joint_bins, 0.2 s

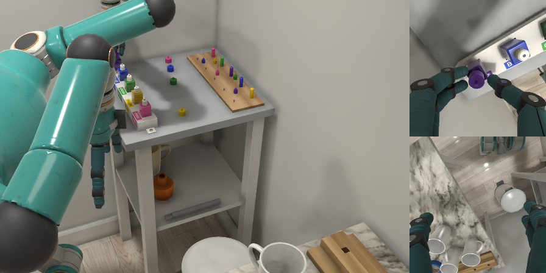R joints 135 81 -58 126 131 -106 -6, 331 -184 240, 0 0 -100, 0 100 0, 126, tips 0 -75 146, 12 74 147, -12 74 147. L joints 133 39 97 119 -107 -83 -48, 226 563 85, 0 0 -100, -16 -99 0, 27, tips 0 23 146, 12 -22 147, -12 -22 147. Torso joints 360. Base. Camera 504 -875 847, 1 80 -60, 100 0 2

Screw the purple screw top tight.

128 128 128 128 128 128 128 255 128 128 128 128 128 128 128 128 128 127 127 128 128 128 128 138 56 128 128 128 128 128 128 128 128 128 128 128 128 128
